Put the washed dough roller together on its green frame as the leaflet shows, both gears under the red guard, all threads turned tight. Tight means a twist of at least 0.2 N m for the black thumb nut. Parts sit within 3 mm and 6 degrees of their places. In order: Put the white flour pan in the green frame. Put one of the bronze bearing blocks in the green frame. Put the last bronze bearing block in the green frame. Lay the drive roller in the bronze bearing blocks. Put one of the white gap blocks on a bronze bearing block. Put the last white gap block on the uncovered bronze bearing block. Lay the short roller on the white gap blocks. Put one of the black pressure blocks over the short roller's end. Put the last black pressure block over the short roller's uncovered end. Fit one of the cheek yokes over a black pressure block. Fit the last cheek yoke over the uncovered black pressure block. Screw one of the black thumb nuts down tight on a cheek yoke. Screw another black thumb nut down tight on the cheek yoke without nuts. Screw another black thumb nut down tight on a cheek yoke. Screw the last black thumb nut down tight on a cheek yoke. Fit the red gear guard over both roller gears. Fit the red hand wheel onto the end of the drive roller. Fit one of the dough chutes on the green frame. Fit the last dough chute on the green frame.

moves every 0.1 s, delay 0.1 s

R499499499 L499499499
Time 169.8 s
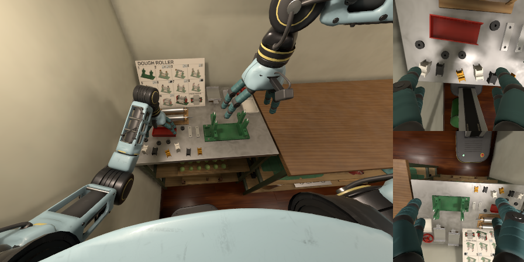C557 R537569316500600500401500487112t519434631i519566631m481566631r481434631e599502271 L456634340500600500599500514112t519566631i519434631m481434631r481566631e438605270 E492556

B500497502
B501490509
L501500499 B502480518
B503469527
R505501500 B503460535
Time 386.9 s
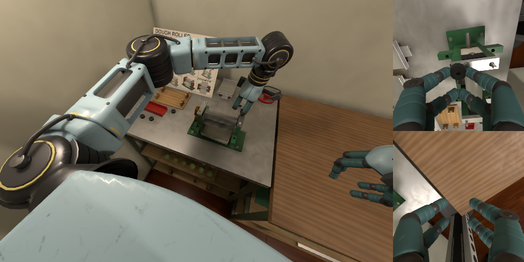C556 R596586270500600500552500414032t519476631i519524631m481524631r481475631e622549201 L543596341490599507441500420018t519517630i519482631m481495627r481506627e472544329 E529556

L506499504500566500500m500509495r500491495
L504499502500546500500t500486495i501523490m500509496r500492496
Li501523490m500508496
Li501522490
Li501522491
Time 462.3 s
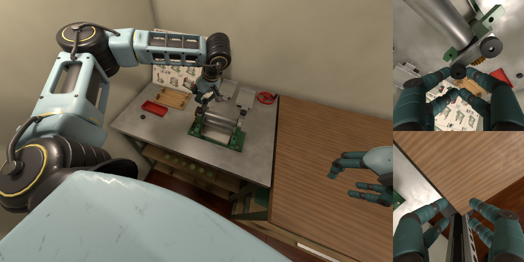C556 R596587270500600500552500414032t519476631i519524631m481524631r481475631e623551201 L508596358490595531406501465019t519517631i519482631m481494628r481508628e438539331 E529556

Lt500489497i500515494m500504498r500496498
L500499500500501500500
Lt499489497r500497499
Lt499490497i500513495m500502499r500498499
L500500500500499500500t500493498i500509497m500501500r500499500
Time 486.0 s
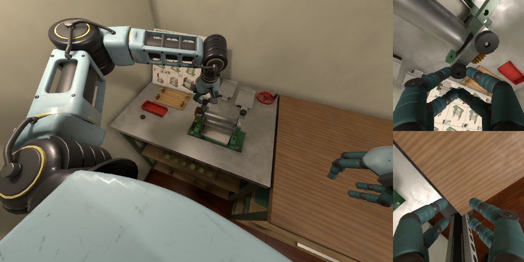C556 R596587270500600500552500414032t519476631i519524631m481524631r481475631e622551201 L508597358493594532402500478018t519517630i519483631m481494627r481505627e436537330 E529556

Li500526487
Lt500489496i500520492m500508496r500492496
Lt500496499i500507498m500503499r500497499
L499500499499499500500t500501500i500499500m500499500r500501500
L499500499499497500500t500503500i500497500m500497500r500503500
L498500499500494500500t500505500i500496500m500495500r500505500
L498499499500487500500
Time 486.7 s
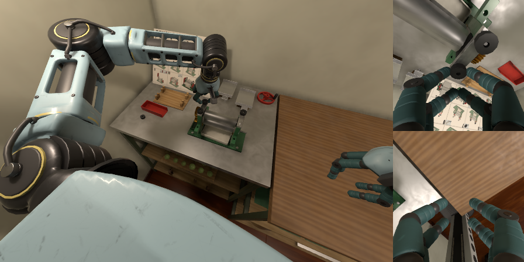C556 R596587270500600500552500414032t519476631i519524631m481524631r481475631e622551201 L508597358493595532402500479021t519519630i519481632m481493627r481507627e436537330 E529556

L497498498500478500500t500501500i500497500m500496501r500504501
L495497497500460500500m500492502r500509502
L494496496500443500500t500500501m500491503r500510503e526497503
L494497494500430500500m500491503r500509503e530498503
L494498492500424501500m500494502r500506502e528499502
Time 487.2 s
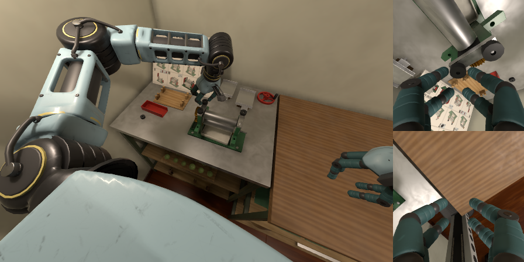C556 R596587270500600500552500414032t519476631i519524631m481524631r481475631e622551201 L507596357484595528413500451028t519522630i519477632m481486628r481514629e441537331 E529556

L496499491500422501500t500501500m500496501r500504501
L497499490501421501500
L499499491501421500500
L500499491501421500500r500501500
L502499492500421500500
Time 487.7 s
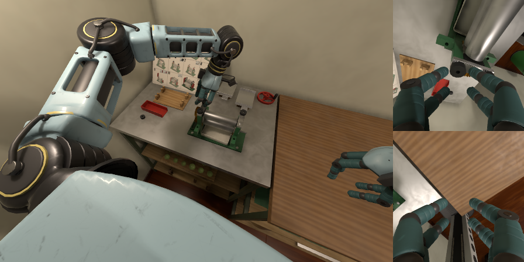C556 R596587270500600500552500414032t519476631i519524631m481524631r481475631e622551201 L505596353468595497509500400030t519523631i519477632m481478631r481522631e450538332 E529556

L504500492500421500500e492504501
L505500494500420500500
L506499495500420500500
L507499497499420500500
L508499498499421500500
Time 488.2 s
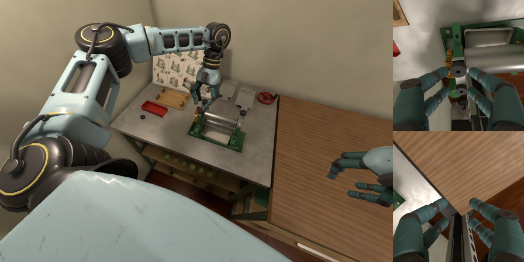C556 R596587270500600500552500414032t519476631i519524631m481524631r481475631e622551201 L507596350485595472588500452030t519523631i519477632m481478631r481523631e445540332 E529556

L508499501499421500500e465498493
L507499503499421500500e466496492
L506499504499420499500e465494490
L505499505500420499500
L503499506500420499500
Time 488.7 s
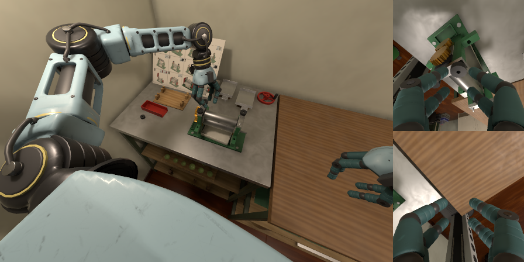C556 R596587270500600500552500414032t519476631i519524631m481524631r481475631e622551201 L512596351520595476577500564030t519523631i519477632m481477631r481523631e432539329 E529556

L502499507500421499500
L500499507499421499500
L499499507500421499500e496486495
L497500506500420499500e505484498
L496501506500420499500e514482501
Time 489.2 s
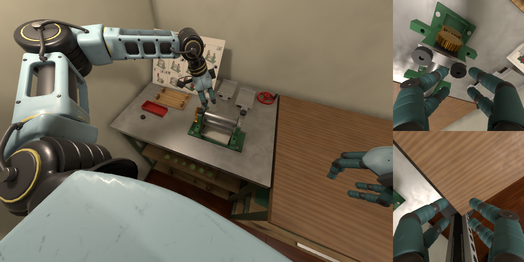C556 R596587270500600500552500414032t519476631i519524631m481524631r481475631e623551201 L513596355531595507478500598030t519523631i519477632m481477631r481523631e424536326 E529556

L494501505500420499500e522482503
L493501504501424499500e528484505
L494501502501444499500e524489504
hold
hold
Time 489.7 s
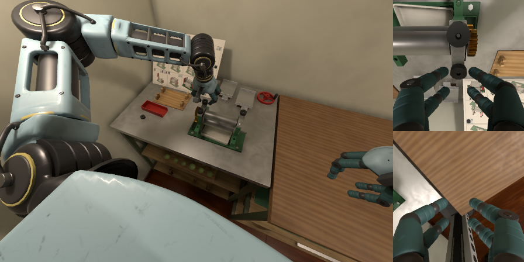C556 R596587270500600500552500414032t519476631i519524631m481524631r481475631e622551201 L511597357512595529408500538030t519523631i519477632m481477631r481523631e431530327 E529556

L498500500500496500500
hold
hold
L500499499500501500500t500495500i500506499m500504500r500495500
L500499499500502500500
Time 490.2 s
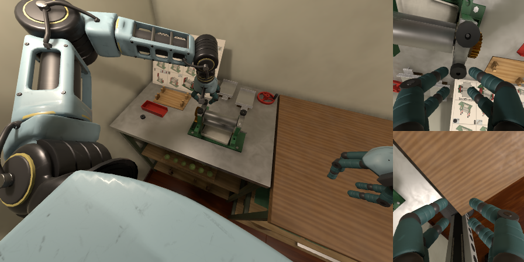C556 R596587270500600500552500414032t519476631i519524631m481524631r481475631e622551201 L510597358507595532402500521030t519523631i519477632m481477631r481523631e432529327 E529556

L500499499500505500500t500495500i500506499m500504500
L500499499500509500500t500499500i500501500m500504500r500495500
L501499499500516500500m500504500r500495500
L502499498500525500500m500504500
L503500497500542500500t500486495i500520492m500517493r500483493
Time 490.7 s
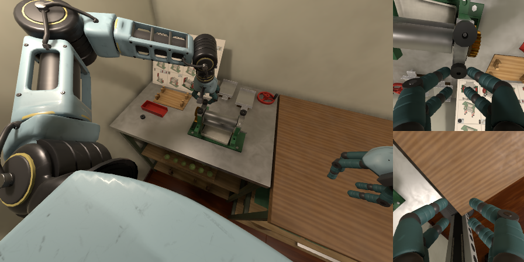C556 R596587270500600500552500414032t519476631i519524631m481524631r481475631e622551201 L510597358509595531404500529024t519520632i519480631m481483631r481516631e431529327 E529556

L504500495500559500500t500474488i500536480m500532481r500468481
L504499494500572499500t500467481i500544468m500539470r500461469e481515497
L504499492500578499500t500471483i500541471m500529478r500471477e486513498
L502499491500580499500t500471485i500541473m500528480r500472479
L501499490501580499500t500473486i500540474m500527481r500473480
